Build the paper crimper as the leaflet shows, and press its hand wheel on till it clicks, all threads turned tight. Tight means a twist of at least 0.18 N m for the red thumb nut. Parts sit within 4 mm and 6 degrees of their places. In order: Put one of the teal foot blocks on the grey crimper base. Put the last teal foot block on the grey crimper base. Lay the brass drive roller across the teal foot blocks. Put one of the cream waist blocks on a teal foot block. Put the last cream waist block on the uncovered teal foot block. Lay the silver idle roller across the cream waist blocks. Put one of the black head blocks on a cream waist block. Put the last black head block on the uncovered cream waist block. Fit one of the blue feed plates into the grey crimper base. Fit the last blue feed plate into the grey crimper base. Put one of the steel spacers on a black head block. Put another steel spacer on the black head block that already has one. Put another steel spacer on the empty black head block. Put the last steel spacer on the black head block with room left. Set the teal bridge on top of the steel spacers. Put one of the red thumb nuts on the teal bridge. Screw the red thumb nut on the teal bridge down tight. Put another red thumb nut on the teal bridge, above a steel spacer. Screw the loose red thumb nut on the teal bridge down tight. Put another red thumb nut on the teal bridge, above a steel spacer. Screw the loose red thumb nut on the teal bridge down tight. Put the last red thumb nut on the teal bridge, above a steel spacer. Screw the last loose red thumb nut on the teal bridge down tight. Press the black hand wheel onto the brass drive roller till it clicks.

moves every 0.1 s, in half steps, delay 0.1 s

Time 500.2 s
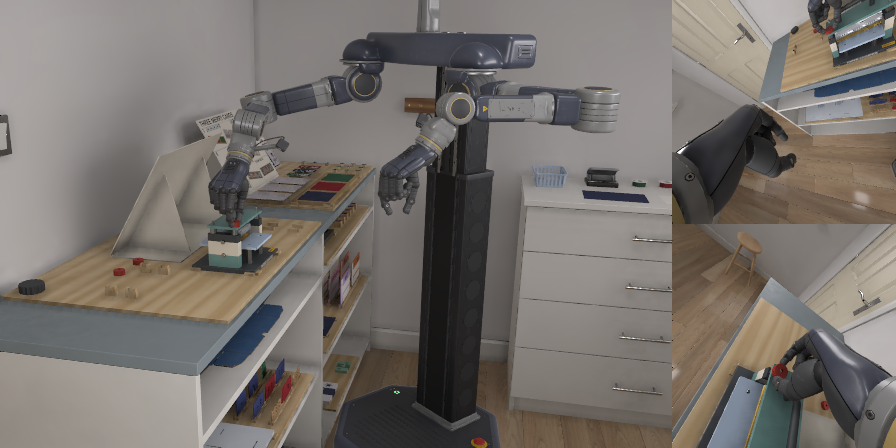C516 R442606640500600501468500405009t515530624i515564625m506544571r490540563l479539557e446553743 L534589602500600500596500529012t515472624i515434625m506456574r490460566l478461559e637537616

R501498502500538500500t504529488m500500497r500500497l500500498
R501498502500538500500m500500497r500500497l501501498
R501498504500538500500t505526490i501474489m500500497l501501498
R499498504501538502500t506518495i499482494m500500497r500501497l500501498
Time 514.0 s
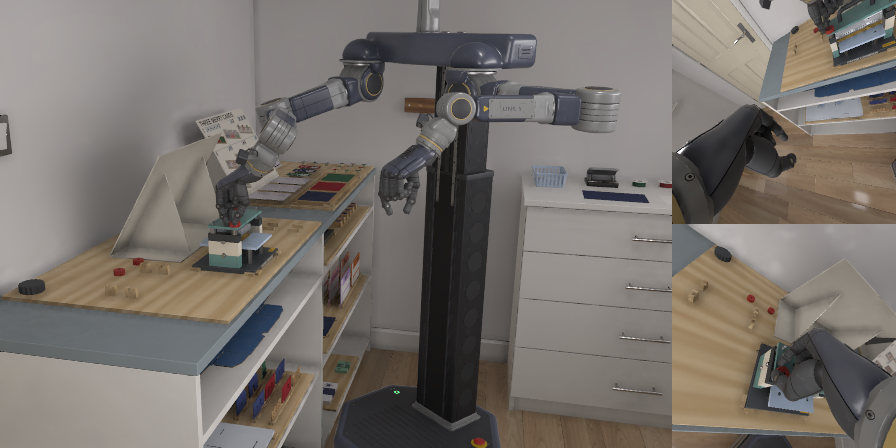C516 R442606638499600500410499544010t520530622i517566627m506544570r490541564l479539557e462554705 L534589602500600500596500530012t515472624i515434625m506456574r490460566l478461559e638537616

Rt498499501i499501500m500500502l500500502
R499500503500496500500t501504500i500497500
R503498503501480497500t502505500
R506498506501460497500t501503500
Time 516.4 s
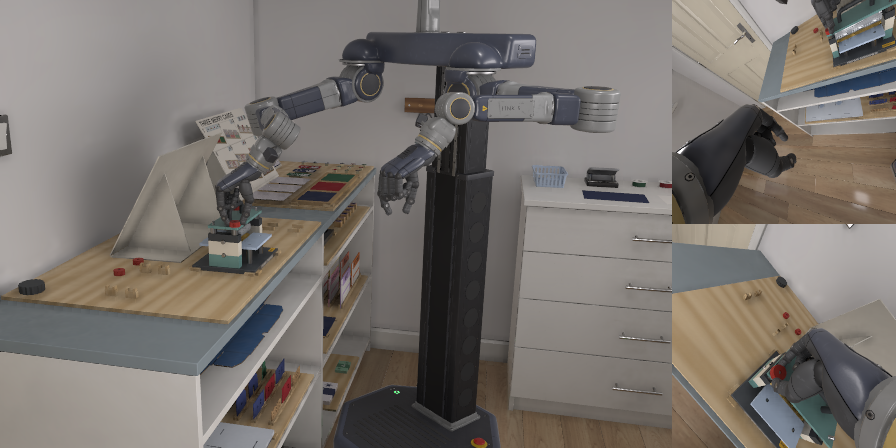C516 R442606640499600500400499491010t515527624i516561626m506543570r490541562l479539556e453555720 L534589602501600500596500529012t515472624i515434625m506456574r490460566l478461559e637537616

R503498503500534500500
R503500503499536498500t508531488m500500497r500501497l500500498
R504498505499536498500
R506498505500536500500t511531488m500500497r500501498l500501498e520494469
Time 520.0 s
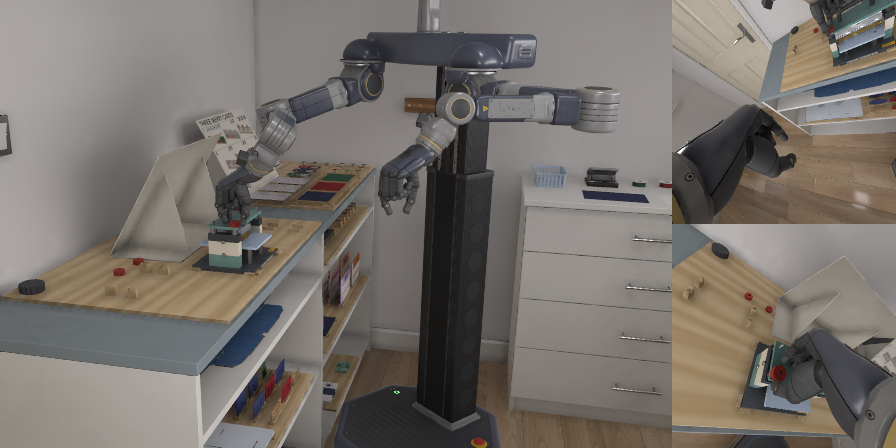C516 R441606640499600501410499544018t515523624i515570625m507543574r490540566l478539559e462555706 L534589602500600500596500529012t515472624i515434626m506456574r490460566l478461559e637537616

R504500501497464499500
R503498501499448498500
R501498504500442500500
R501500504500440500500e470498551
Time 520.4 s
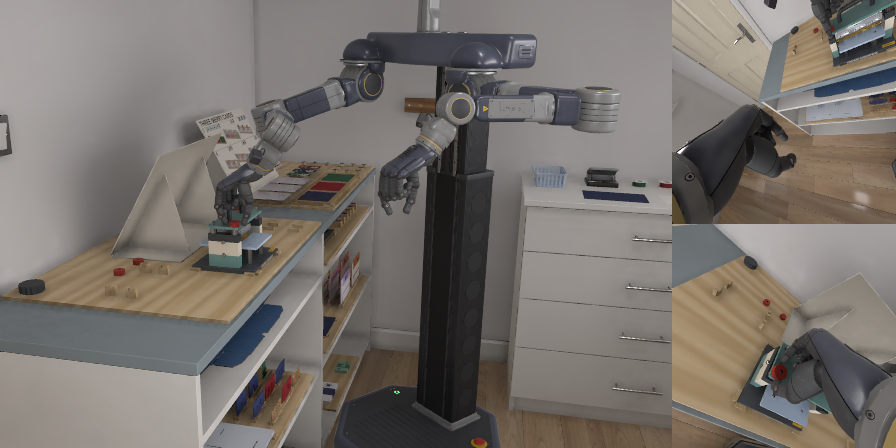C516 R442606640500600501402500522018t515523624i515570625m507543574r490540566l479539559e458556712 L534589602500600500596500529012t515472624i515434625m506456574r490460566l478461559e637537616

R503500501500438500500
R501498502500454500500
R501498504
hold
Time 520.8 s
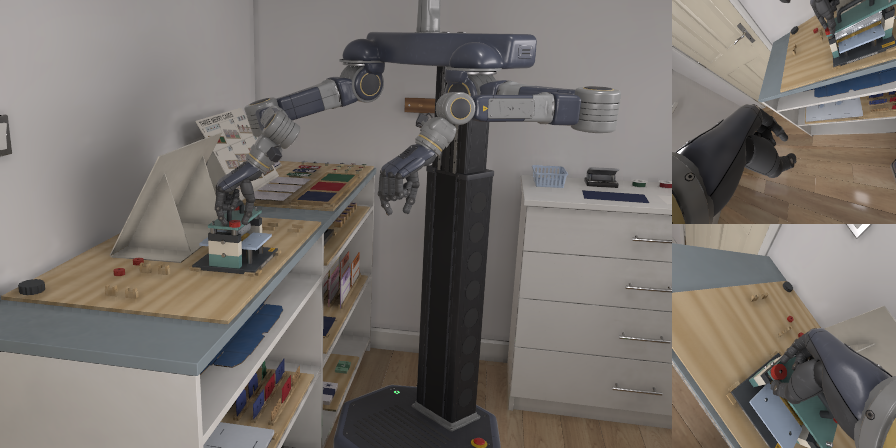C516 R442606640499600501402499480018t515523624i515570625m507543574r490540566l479539559e452556722 L534588603500600500596500529012t515472624i515434625m506456574r490460566l478461559e637537616

R501500502499500498500
hold
hold
R501498504
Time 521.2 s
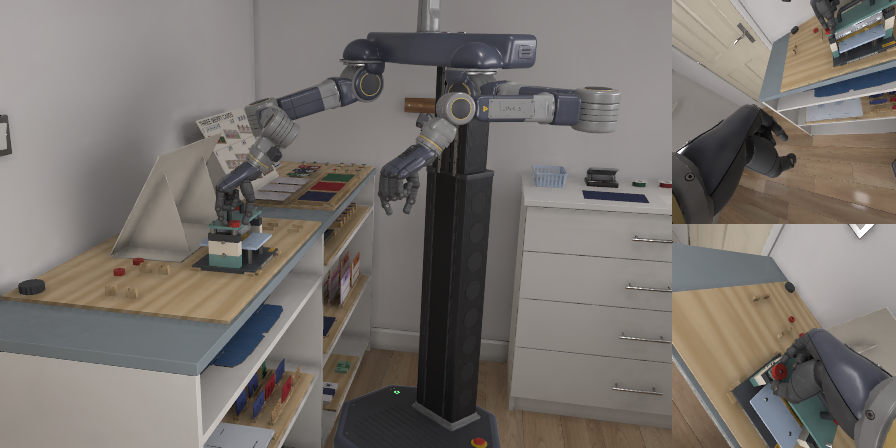C516 R442606640500600501402500478018t515523624i515570625m507543574r490540566l479539559e452556723 L534589602500600500596500530012t515472624i515434625m506456574r490460566l478461559e637537616

Rt501501500
Rt500509500i500492500
Rt500512500i500489500
Rt500511500i501489500
Rt501508497i501493497m500500499r500500499
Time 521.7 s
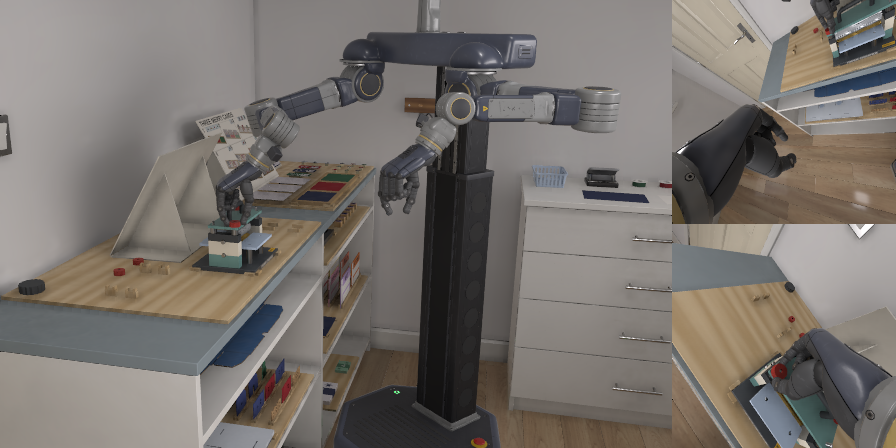C516 R442606640500600501402500479010t514529625i515565626m507543574r490540566l479539559e452556723 L534589602500600500596500529012t515472624i515434626m506456574r490460566l478461559e637537616

Rt502519492i503482492m500500497r500500497l500500498
Rt504529487i505472487l501500497
R501498502498510501500i505473488m500500497r500500497
R501496504498524501500t504530488i505472488m500500497r500500497l501501498
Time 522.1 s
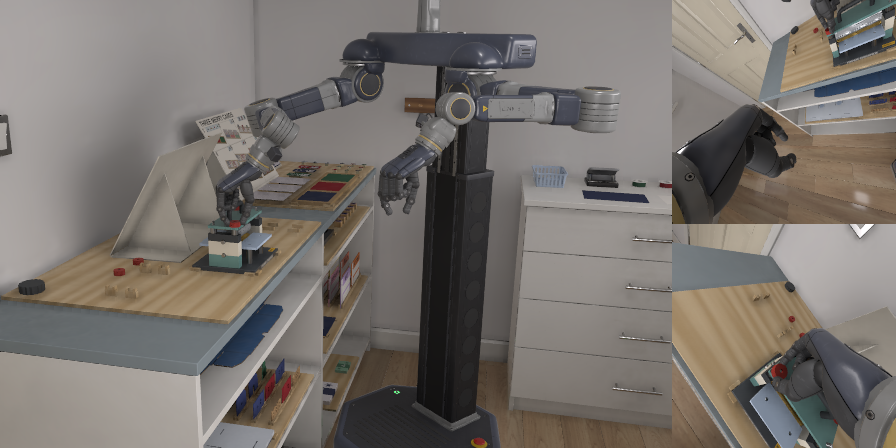C516 R442607640500600501402500479009t515530624i516564625m507544572r490540563l479539557e452556723 L534589602500600500596500529012t515472624i515434626m506456574r490460566l478461559e637537616

R501496502500532500500m500500497r500500497l501501498e513494469
R501498502501534502500m500500497r500500497l500500498
R501498504501536502500t507530488m500500497r500500497l500500498
R501496504500536500500
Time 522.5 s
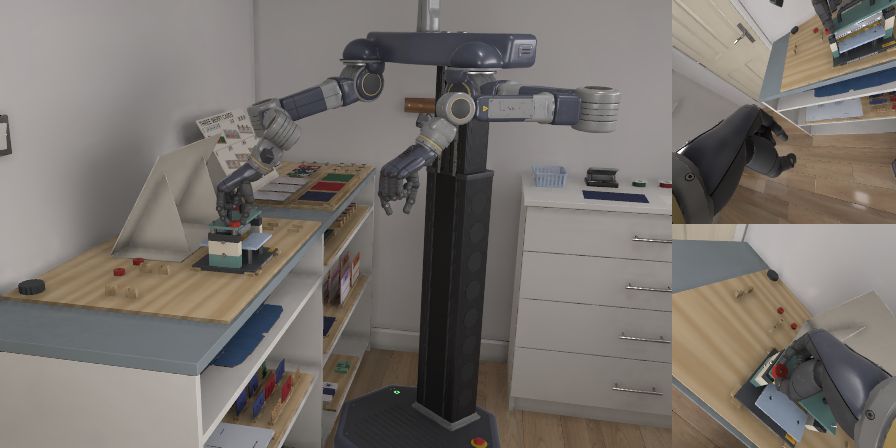C516 R442607640500600500400500500008t511530624i517563625m507544569r490540560l479540555e455556717 L534589602500600500596500529012t515472624i515434625m506456574r490460566l478461559e637537616

R501498504500534500500t511530488m500500497r500501497l500501498
R502498506500534500500
R500496506500536500500t513530488m500500497l500501498
R500498508502536499500e521492466
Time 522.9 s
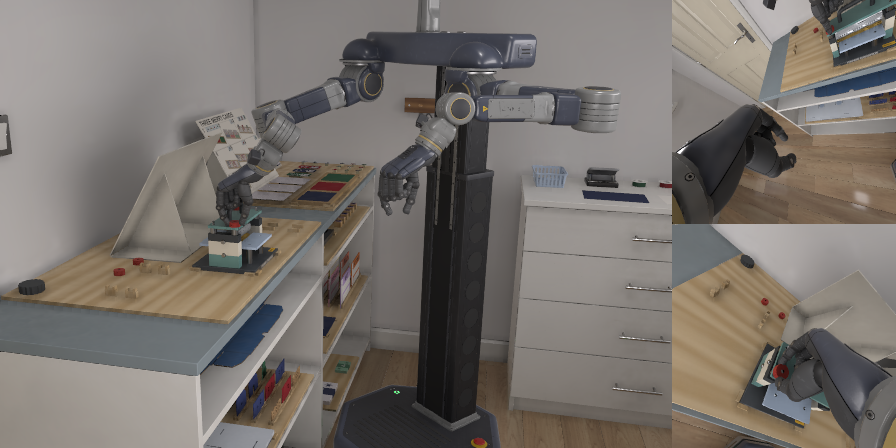C516 R442606639500600500404500529007t510531624i518563625m507544565r490541557l479541552e459556711 L534589602500600500596500530012t515472624i515434625m506456574r490460566l478461559e637537616

R503498510502528499500t512530488m500501498r499501499l500501499e515490474
hold
hold
Rt513530487i502473488r500502499
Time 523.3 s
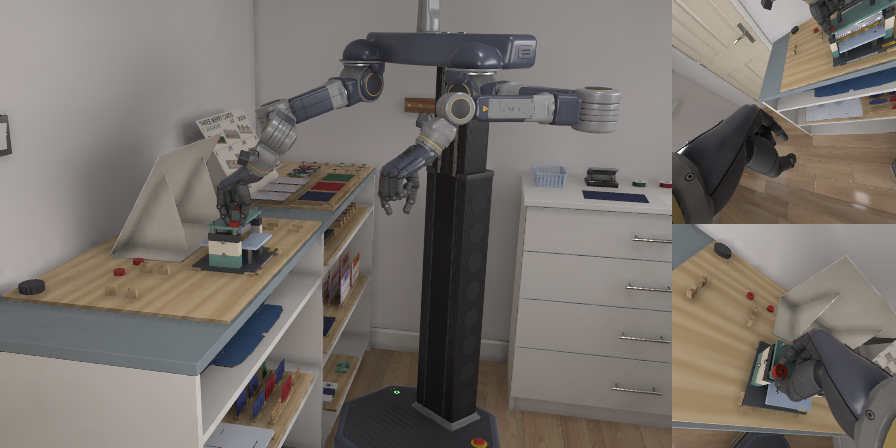C516 R442606640500600501410499543008t511530624i518563625m507544563r490542556l478542551e462555706 L534589602500600500596500530012t515472624i515434625m506456574r490460566l478461559e637537616

R501498504500500500500
hold
hold
Rt514530487
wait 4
Rt515531487
Rt510521493i500481493
Rt503505499i500496499
Rt500499500i501501500
Rt500498500i501502500
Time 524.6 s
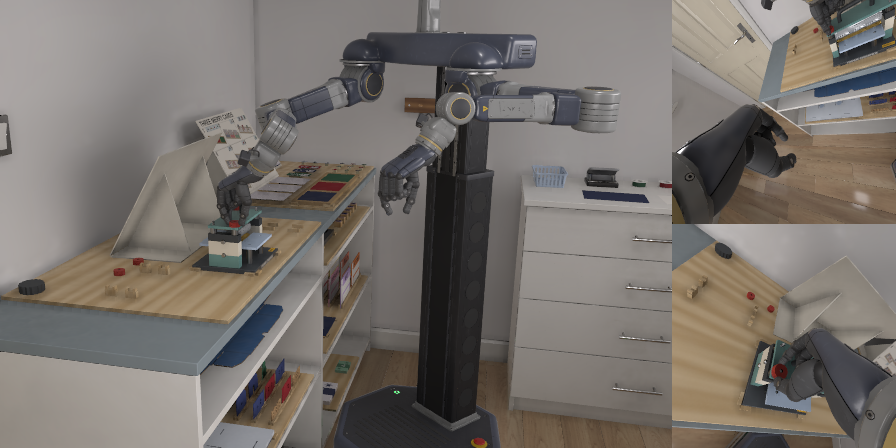C516 R442606640500600501409499543009t513530624i517564625m507545563r490543555l478542551e462555706 L534589602500600500596500529012t515472624i515434626m506456574r490460566l478461559e637537616

Rt501497500i501503500
hold
hold
Rt501497500i498501500m500499504r500498504l500499503
Rt501498500i497501500m500498507
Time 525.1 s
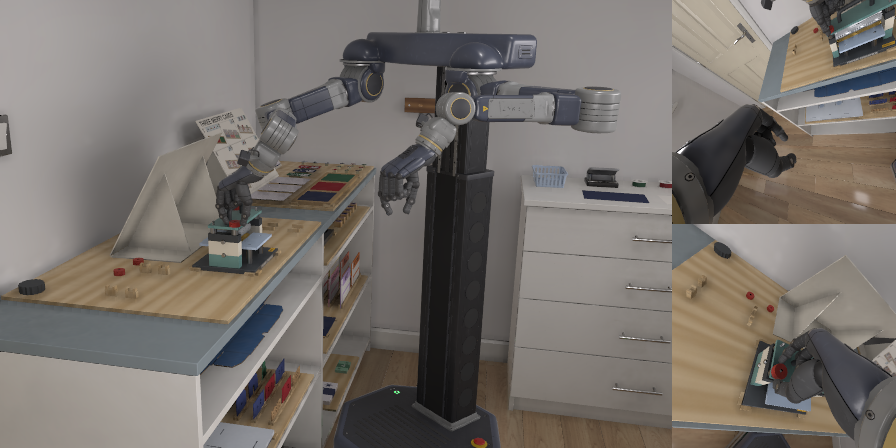C516 R442606640500600501410499543015t513526624i519567625m507545563r490543555l478542551e462555706 L534589602500600500596500529012t515472624i515434625m506456574r490460566l478461559e637537616

Rt502499500i497501500m500499509r500498507l501498506
Ri498501500r500500504l500499503
Rm499501504r500500504l500500503
Rr500500502l500500502
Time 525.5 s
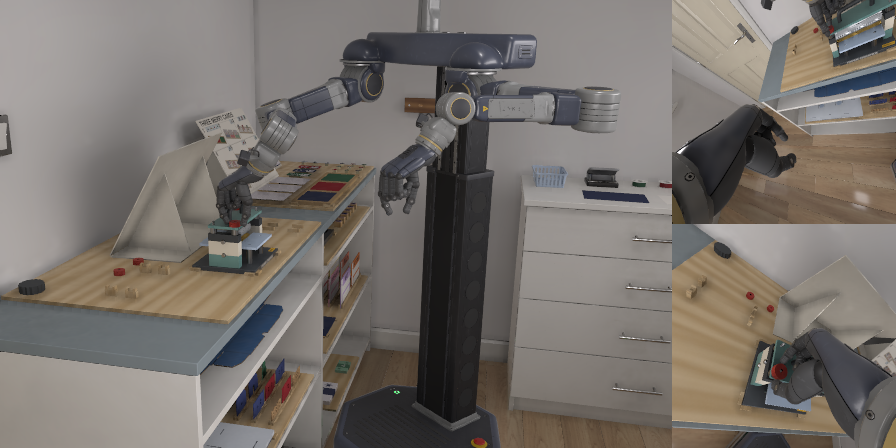C516 R442606640500600501410499543016t514524624i516568625m507543571r490541561l478540556e462555706 L534589602500600500596500529012t515472624i515434626m506456574r490460566l478461559e637537616

R501496504m500500502r500500502
R500490506500498500500r500500502
R500476515500492500500m500500501l501500501
R501452531498480501500r500499501
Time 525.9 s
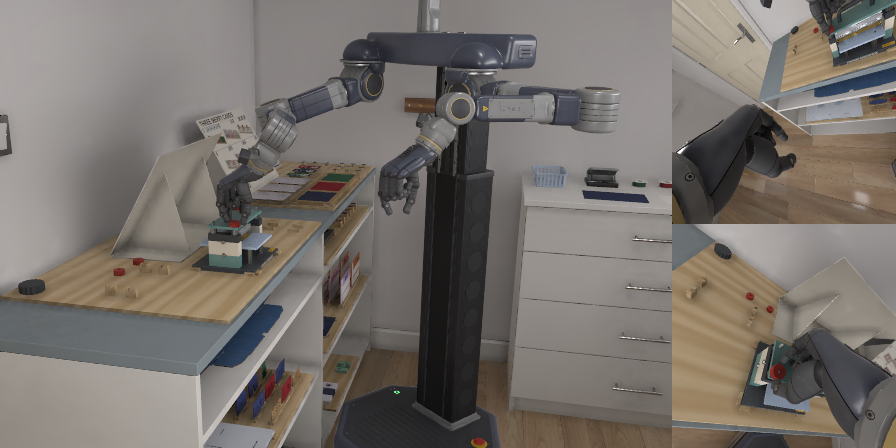C516 R442605640500600501409499542016t515524624i515569625m507543574r490541565l478540558e461555706 L534589602500600500596500529012t515472624i515434625m506456574r490460566l478461559e637537616

R500428548499468498500r500499501
R502414566499456498500l500499501e446470584
R503414583500448500500e441446606
R501434598500444500500e445428632
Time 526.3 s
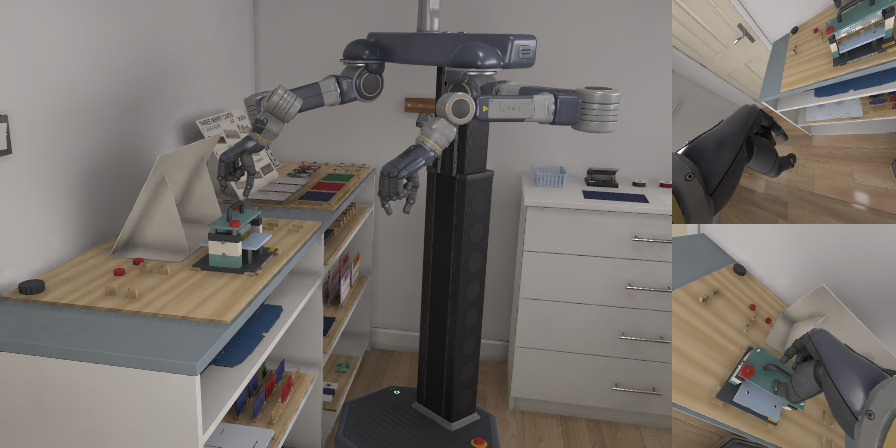C516 R443589651500600500401500516016t515525624i515569625m506543574r490540566l479539559e452551720 L534589602500600500596500529012t515472624i515434625m506456574r490460566l478461559e637537616

R501460613502442499500e463448650
R503484625501442497500e486484670
R505498630501442497500e510508687
R504502633501442497500e540522697
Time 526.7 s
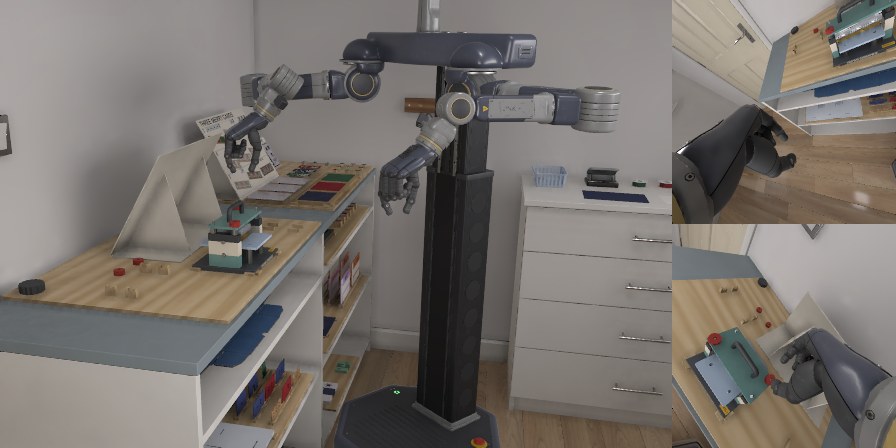C516 R443582676500600500404500472016t515525624i515569625m506543574r490540566l478539560e444541753 L534589602500600500596500529012t515472624i515434625m506456574r490460566l478461559e637537616

R504504633499444498500e576542690
R504510629499444498500
R504514622500446500500
R502516608500452500500
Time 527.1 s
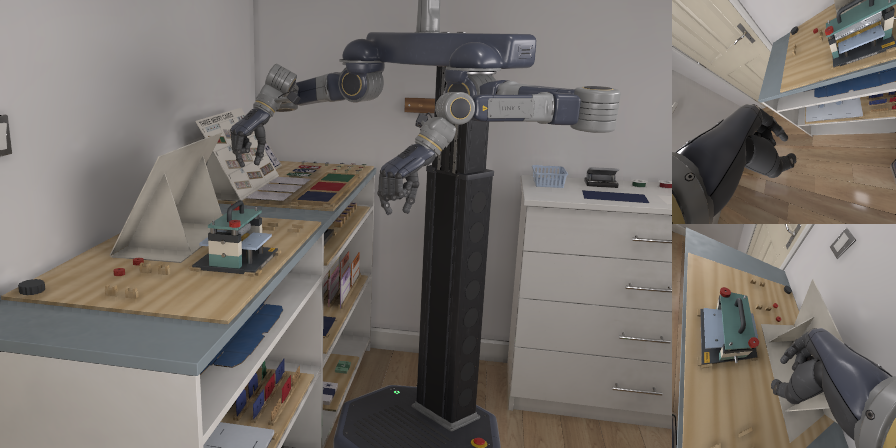C516 R444583701500600500421500438016t515525624i515569625m506543574r490540566l478539560e459549794 L534588603500600500596500529012t515472624i515434625m506456574r490460566l478461559e637537616

R501520590502460499500
R500516561502472499500
R501510535500484500500
R501504516
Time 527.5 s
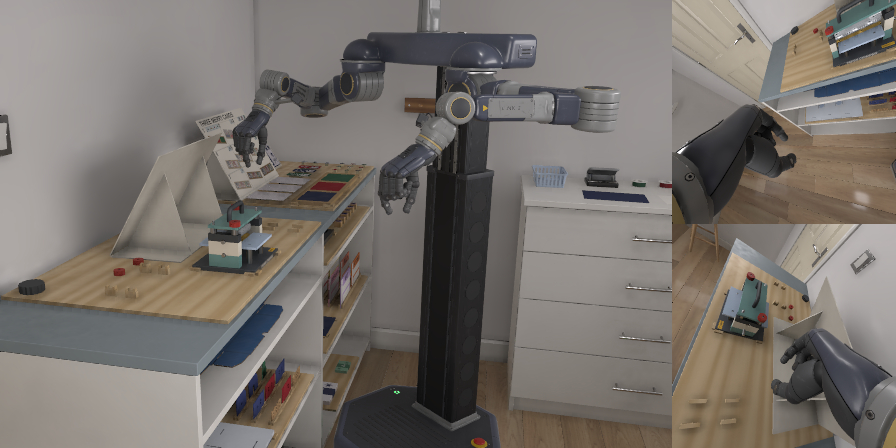C516 R444587721500600500444500417016t515525624i515569625m506543574r490540566l478539560e483555813 L534588603500600500596500530012t515472624i515434625m506456574r490460566l478461559e637537616

R500500506502498499500
hold
hold
R503500501
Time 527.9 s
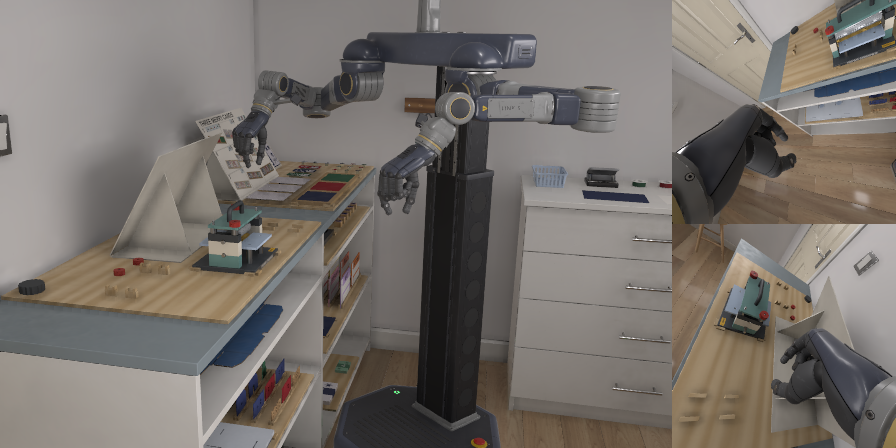C516 R444587722500600501446501416016t515525624i515569625m506543574r490540566l478539560e485556814 L534588603501600500596500529012t515472624i515434626m506456574r490460566l478461559e637537615

hold
B500501497
B501504491
B502508482
B504512474
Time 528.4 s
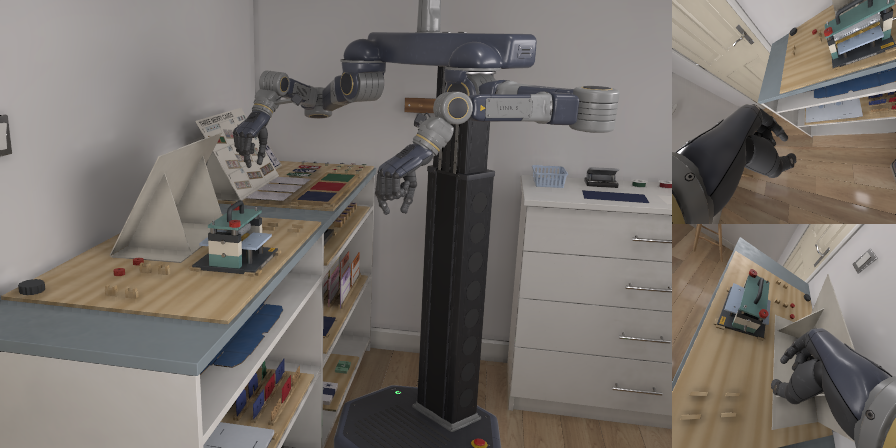C516 R444587724500600501444501417016t515525624i515569625m506543574r490540566l478539560e486556815 L532588603501600500596500528012t515472624i515434625m506456574r490460566l478461559e636537614

B505515466
B506519458
B507522451
B508524445
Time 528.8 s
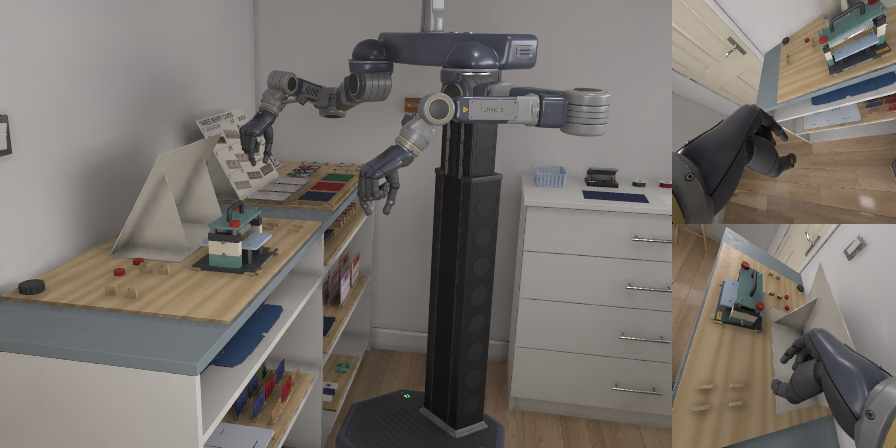C516 R448587730500600501435501424016t515525624i515569625m506543574r490540566l478539560e498556816 L521588600500600500599500517012t515472624i515434626m506456574r490460566l478461559e627537601

B509527439
B510529433
B511531429
B512533425
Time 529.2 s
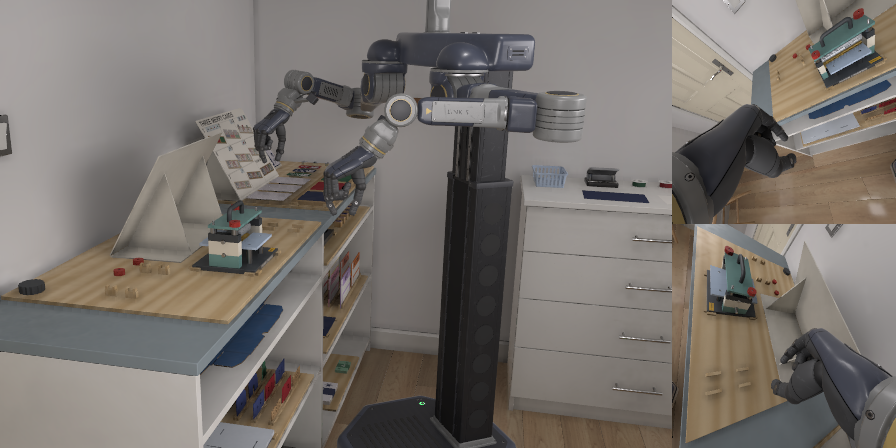C516 R454587739501600501423501436016t515525624i515569625m506543574r490540566l478539560e520556815 L505588598500600500600500500012t515472624i515434625m506456574r490460566l478461559e607537580

B512534422
B512535420
B512535419
B513535419
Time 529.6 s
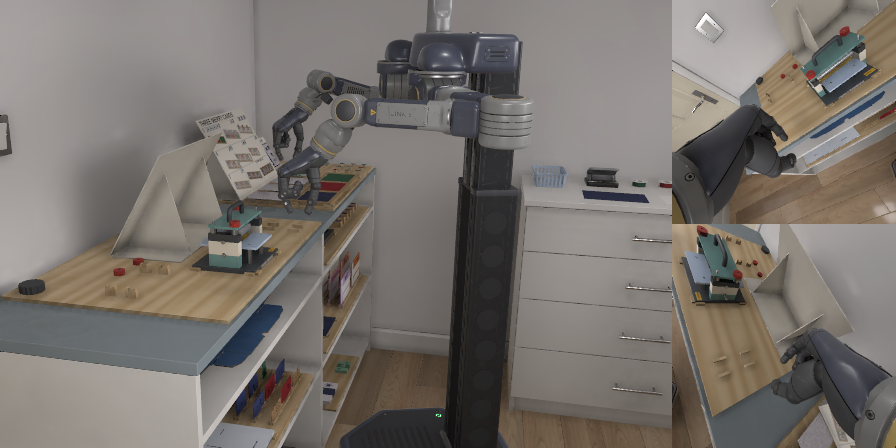C516 R468587751501600501409501459016t515525624i515569625m506543574r490540566l478539560e548556808 L479588601500600500596500473012t515472624i515434625m506456574r490460566l478461559e577537559

B513535420
B512535421
B512534423
B511532426
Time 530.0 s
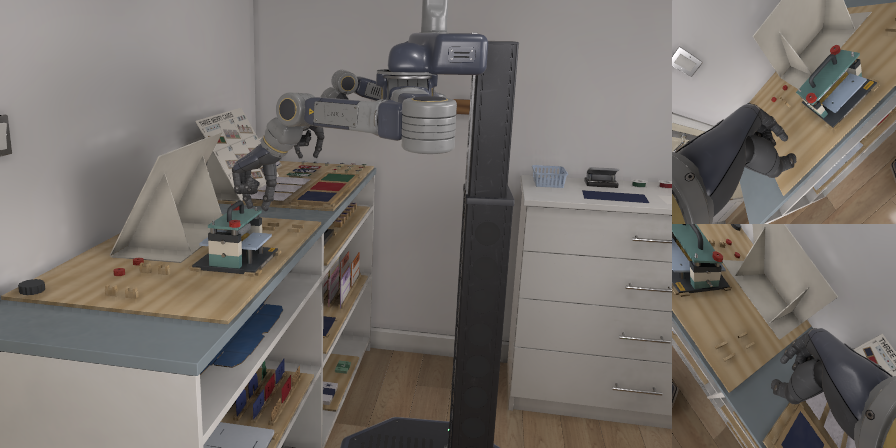C516 R482587758501600500402501482016t515525624i515569625m506543574r490540566l478539560e574556794 L457589610500600500587500451012t515472624i515434626m506456574r490460566l478461559e541537545

B511530431
B510528436
B509526441
B507523447
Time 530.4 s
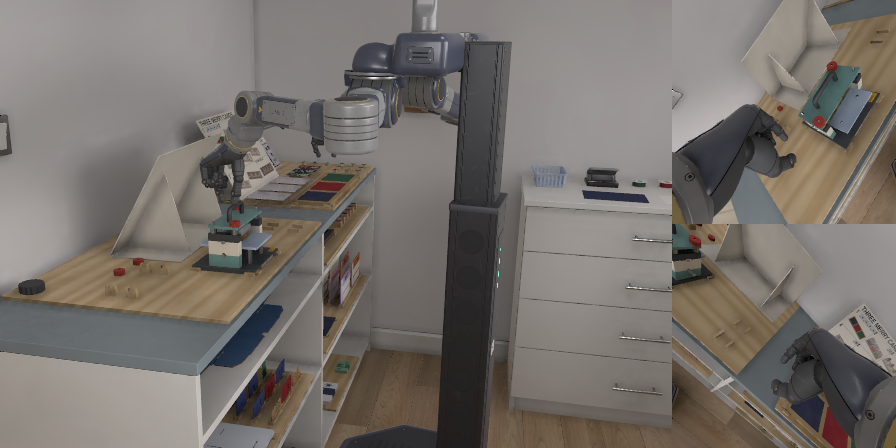C516 R493587761501600500400501501016t515525624i515569625m506543574r490540566l478539560e593556776 L441588621500600500576500435012t515472624i515434625m506456574r490460566l478461559e508537541

B506520454
B505517462
B504514469
B503510477
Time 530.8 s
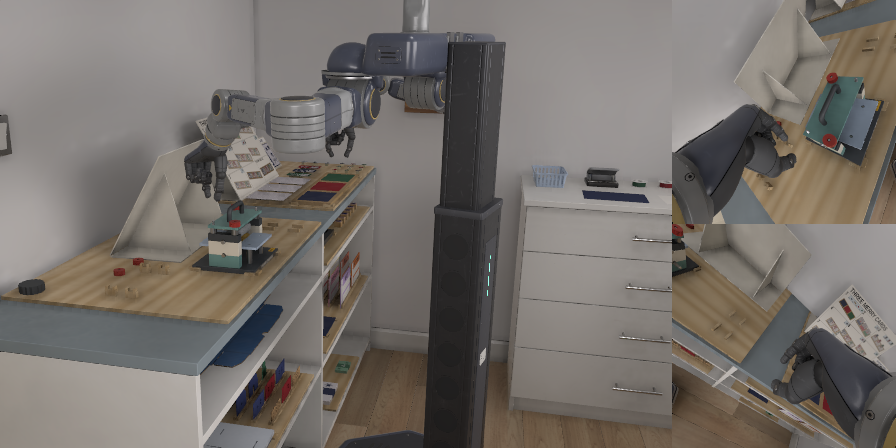C516 R504587762501600500401501516016t515525624i515569625m506543574r490540566l478539560e604556763 L431589631500600499565500424012t515472624i515434626m506456574r490460566l478461559e486537542

B502506486
B501503494
hold
hold
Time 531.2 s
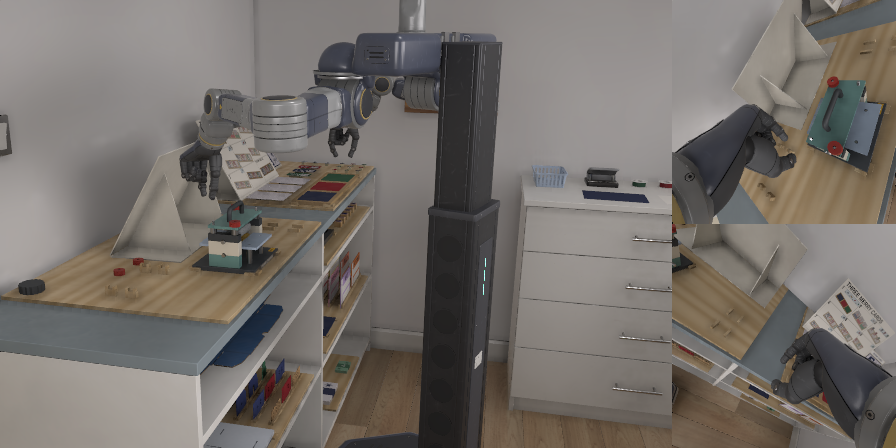C516 R506587762501600500402501520016t515525624i515569625m506543574r490540566l478539560e607556758 L428589634500600499563500422012t515472624i515434625m506456574r490460566l478461559e478537543

hold
hold
hold
L489508499
L476520497500502500500t500504500i500496500
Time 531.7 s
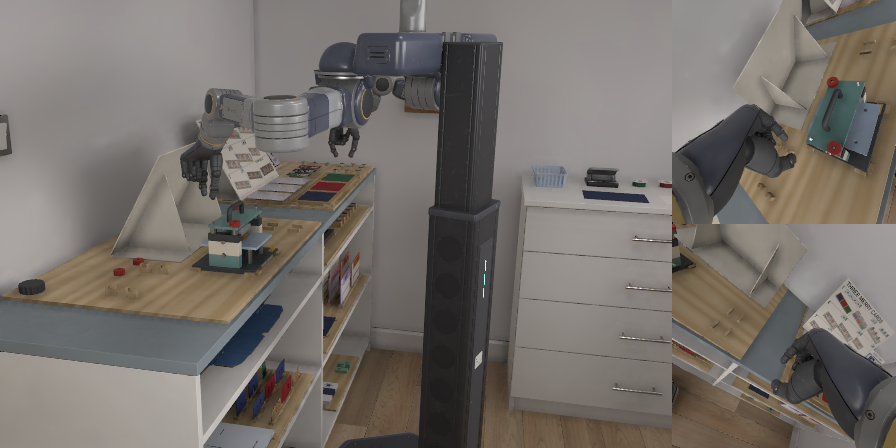C516 R506587762501600500402501520016t515525624i515569625m506543574r490540566l478539560e607556758 L428588634500600499563500422012t515472624i515434625m506456574r490460566l478461559e478537543

L453536496500504500500t500506500i500494500
L430552497500504500500
L413564498500506500500e454538527
L406570495501506502500e453538531
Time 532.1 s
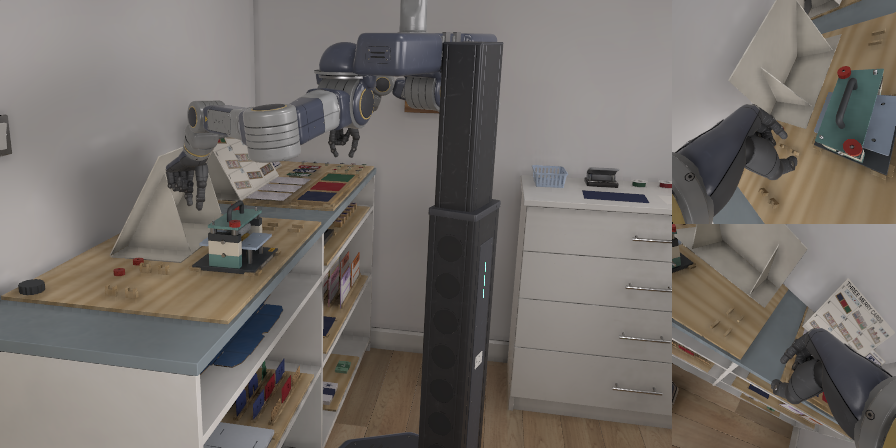C516 R506587762501600500402501520016t515525624i515569625m506543574r490540566l478539560e607556758 L418596634500600499561499421020t515477624i515429626m506456574r490460566l478461559e473543546

L404572494501506502500
L404572494501506502500
L405568496501506502500
L408562495501504502500
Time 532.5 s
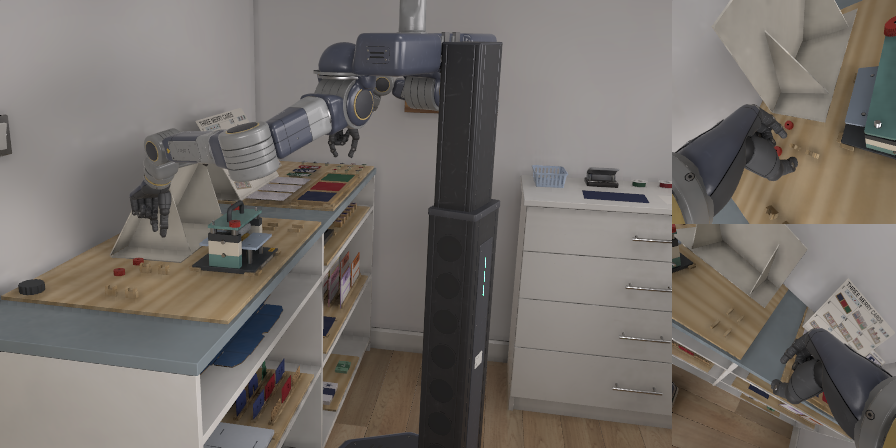C516 R506587762501600500402501520016t515525624i515569625m506543574r490540566l478539560e607556758 L396612633501600500557499418021t515478624i515428626m506456574r490460566l478461559e462552554

L417550496501504502500e456530553
L432538496501504502500e461520550
L453520498
L477510499
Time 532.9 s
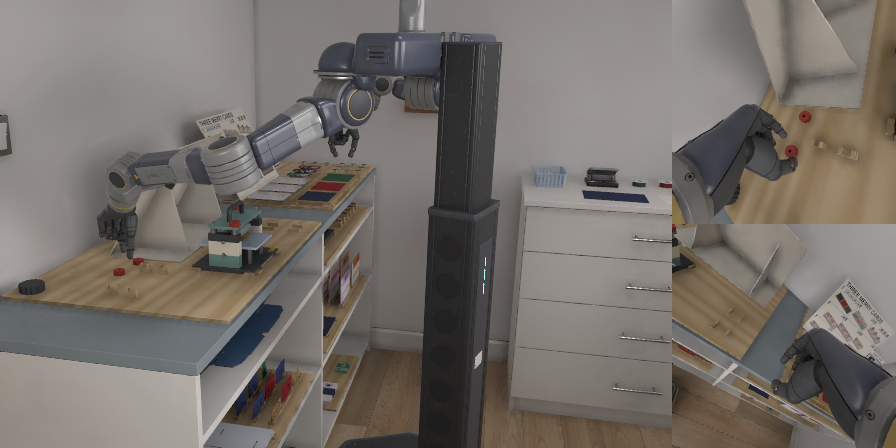C516 R506587762501600500402501520016t515525624i515569625m506543574r490540566l478539560e607556758 L378624633501600500554500416021t515478624i515428626m506456574r490460566l478461559e452560566

L491502499
L499498498
hold
hold
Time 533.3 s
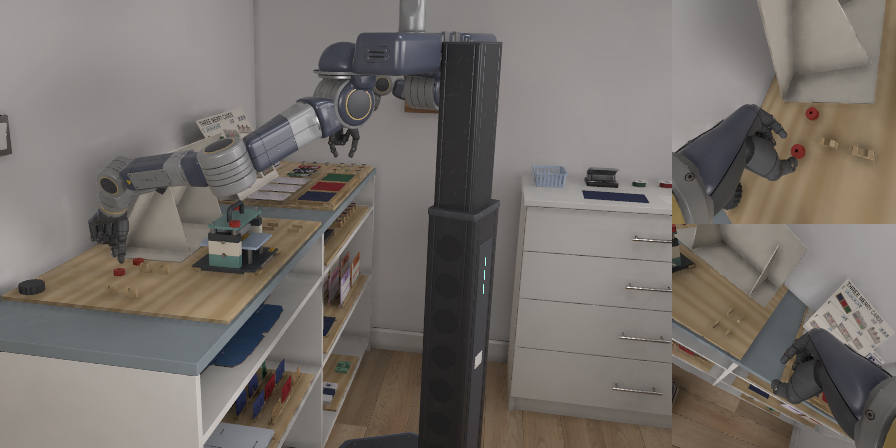C516 R506587762501600500402501520016t515525624i515569625m506543574r490540566l478539560e607556758 L375626632500600500554500416021t515478624i515428626m506456574r490460566l478461559e451561569

hold
hold
L502510499500502500500
L502522499
L500532500
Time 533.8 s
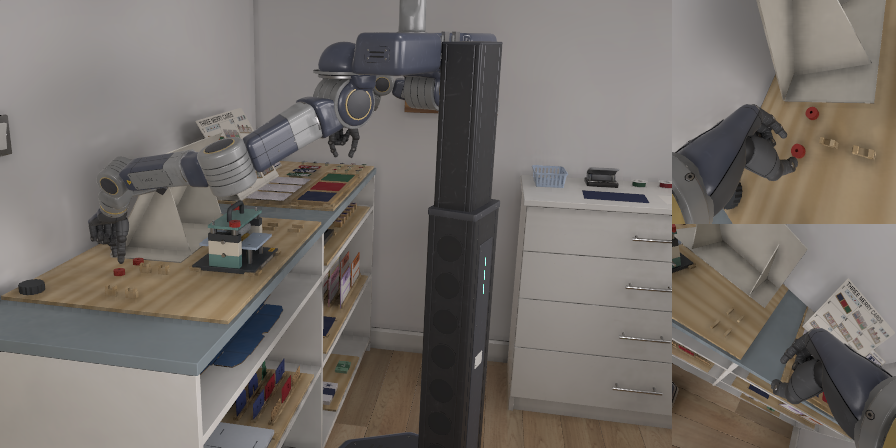C516 R506587762501600500402501520016t515525624i515569625m506543574r490540566l478539560e607556758 L375627632500600500553500415021t515478624i515428626m506456574r490460566l478461559e451561569

L500536500t500495500i500505500
L502528499t500494500
L502514499i500505500
L502504499t500495500i500505500
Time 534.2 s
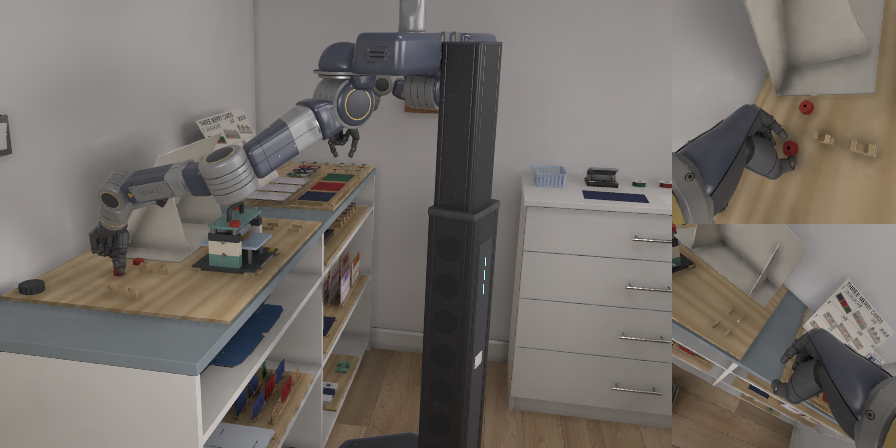C516 R506587762501600500402501520016t515525624i515569625m506543574r490540566l478539560e607556758 L374634632500600500553500415016t515475624i515431626m506456574r490460566l478461559e451566571

Lt500497499i500504499
Lt501493498i501508498m500500498r500500498l501499498
Lt501489497i502511497m500500497r500500497
Li501510497m500500497l501499497
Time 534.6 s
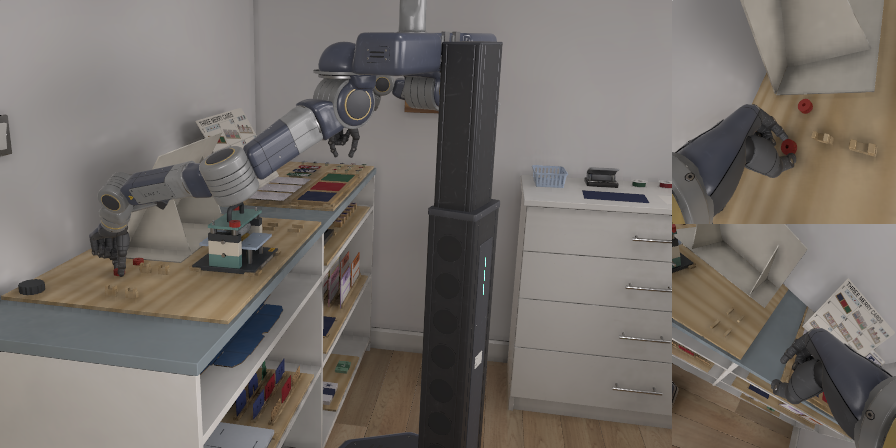C516 R506587762501600500402501520016t515525624i515569625m506543574r490540566l478539560e607556758 L374635632500600500553500415012t515472624i515434625m506456574r490460566l478461559e451566572

Li501511497m500500497r500500497
L504492499m500500497r500500497l501500498
L511484501m500500497l500500498
L529468506500504500500m500500497r500500497l500500498e507480477
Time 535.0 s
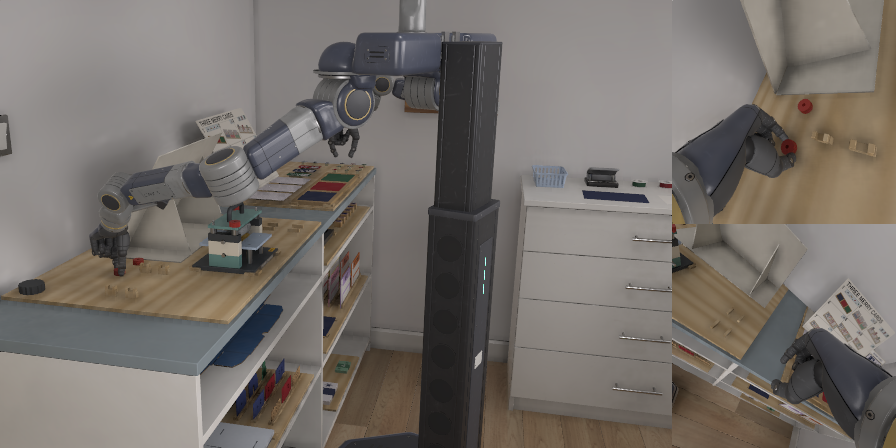C516 R506587762501600500402501520016t515525624i515569625m506543574r490540566l478539560e607556758 L375634633500600500553500415011t515471624i515436625m506456570r490460562l479460556e451566571

L551454509500506500500e515470462
L573440511500508500500m500500497r500499497l500499498
L588432515500512500500
L595426517500512500500m500500497r500499498l500499498
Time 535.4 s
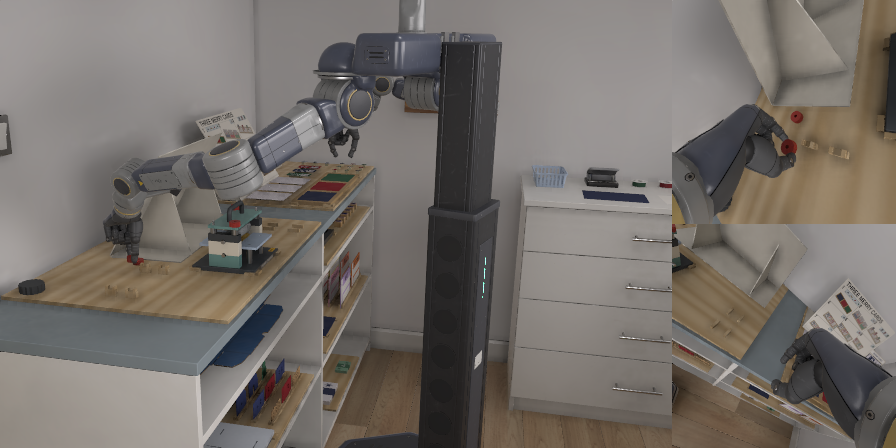C516 R506587762501600500402501520016t515525624i515569625m506543574r490540566l478539560e607556758 L382627634500600500551500414011t515471624i515436625m507456567r490460559l479460554e455560563

L596424518499512498500e529458459
L593422517499514498500e523454468
L593426517501514497500t500489497m500499499r500499499l500499499e525458471
L591444518501512497500
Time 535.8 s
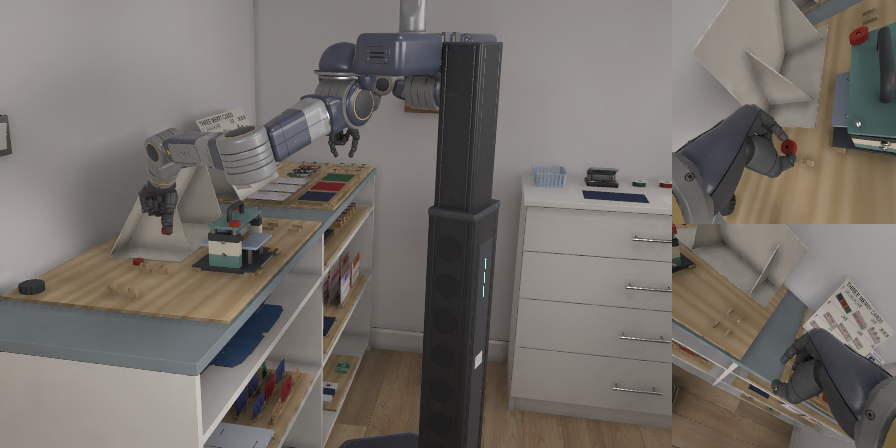C516 R506587762501600500402501520016t515525624i515569625m506543574r490540566l478539560e607556758 L403611638499600500542500409011t515471624i515436625m507456564r490459557l478459552e463552554

L589466516499512498500
L575490512500510500500r499498499
L557508509500506500500
L536510508501504497500
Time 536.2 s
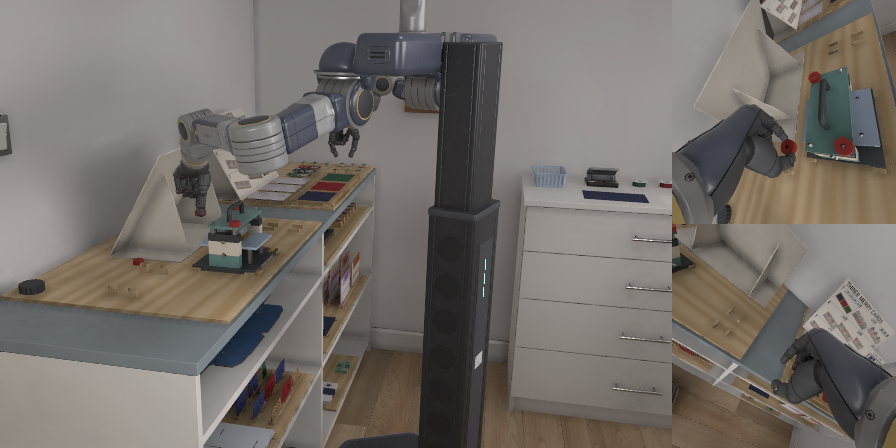C516 R506587762501600500402501520016t515525624i515569625m506543574r490540566l478539560e607556758 L424601642499600500533500406011t515471624i515435625m507455563r490458556l478458551e469547549

L520506504
hold
hold
hold
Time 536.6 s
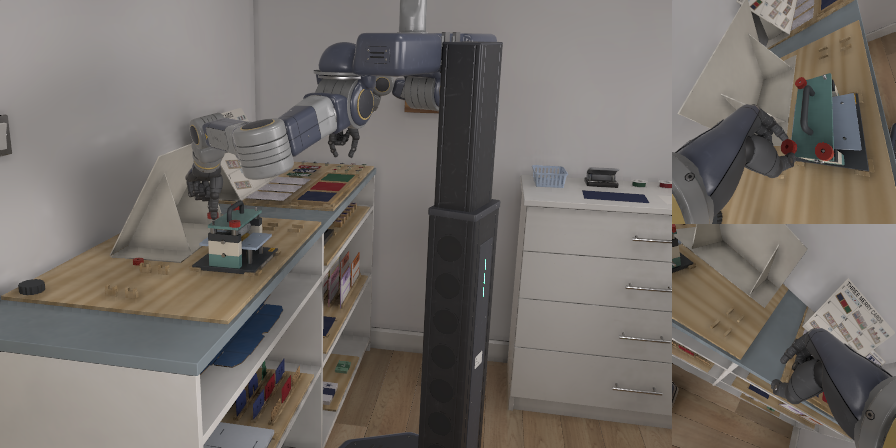C516 R506587762501600500402501520016t515525624i515569625m506543574r490540566l478539560e607556758 L429602643500600500532500405011t515471624i515435625m507455563r490457556l478458551e470549548

L501500497
L503502497
hold
L502502499e496492501
L502504499e496492501
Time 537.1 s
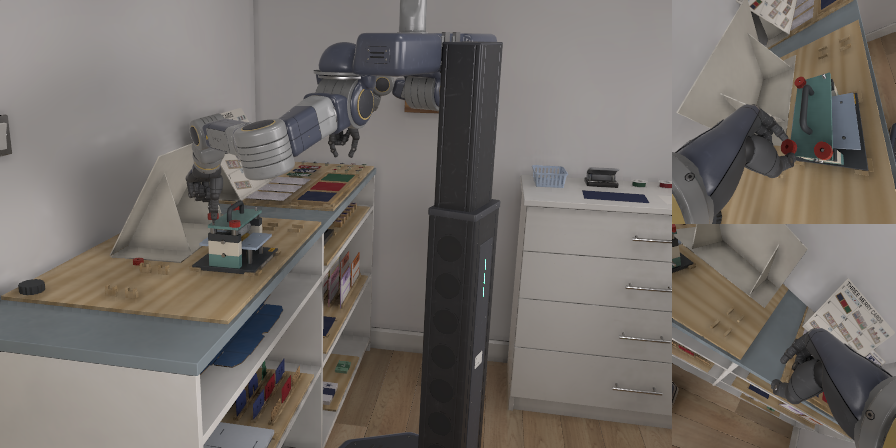C516 R506587762501600500402501520016t515525624i515569625m506543574r490540566l478539560e607556758 L429603643500600500532500405011t515471624i515435625m507455563r490457556l478458551e471549548

L501508497499500503500e500502500
L501510497
L502510499
L502508499
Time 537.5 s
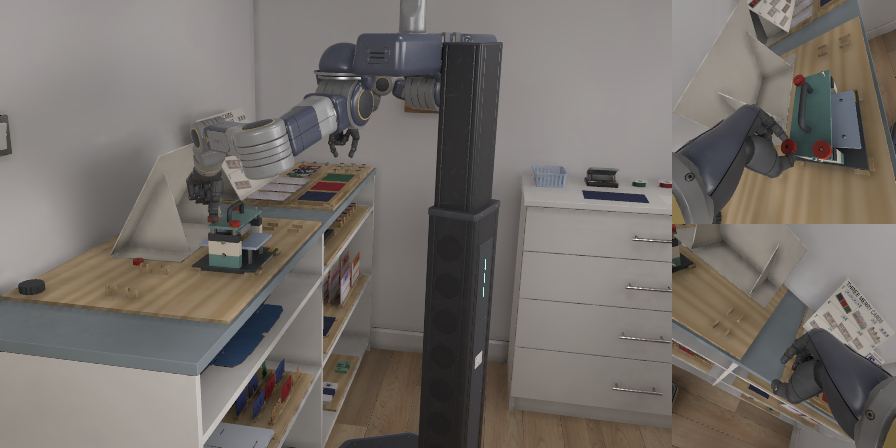C516 R506587762501600500402501520016t515525624i515569625m506543574r490540566l478539560e607556758 L429605643499600500532500405011t515471624i515435625m507455563r490457556l478458551e470549548

L501504497
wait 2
Lt501495499i501505499
Lt500501500i500501500
Lt500502500i500499500
Lt500502500i500498500
hold
